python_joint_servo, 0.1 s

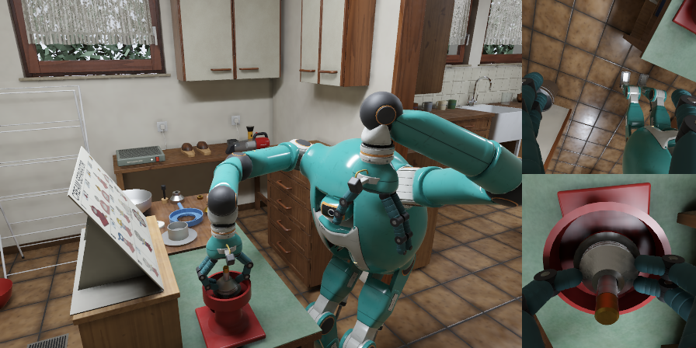R joints 119 22 -77 51 95 -91 72, 599 41 132, 1 0 -100, 95 -31 0, 47, tips 0 -34 131, 12 31 131, -12 31 131. L joints 132 91 -72 97 -64 115 -43, 440 337 356, 0 -1 -100, 9 -100 1, 126, tips 0 75 145, 12 -74 147, -12 -74 147. Torso joints 401. Base. Camera 983 697 685, -58 -75 -32, -79 61 -1
right.servo_j([2.082, 0.386, -1.341, 0.888, 1.660, -1.593, 1.260])
right.gripper.move(0.047)
right.move_thumb(0.000, -0.034, 0.131)
right.move_index(0.012, 0.031, 0.131)
right.move_middle(-0.012, 0.031, 0.131)
left.servo_j([2.305, 1.584, -1.258, 1.689, -1.120, 2.001, -0.754])
left.gripper.move(0.126)
left.move_thumb(0.000, 0.075, 0.145)
left.move_index(0.012, -0.074, 0.147)
left.move_middle(-0.012, -0.074, 0.147)
torso.move(0.401)
base.move(0.000, 0.000, 0.000)

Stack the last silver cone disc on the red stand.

right.servo_j([2.085, 0.387, -1.338, 0.885, 1.662, -1.597, 1.259])
right.gripper.move(0.049)
right.move_thumb(0.000, -0.035, 0.133)
right.move_index(0.012, 0.033, 0.131)
right.move_middle(-0.012, 0.033, 0.131)
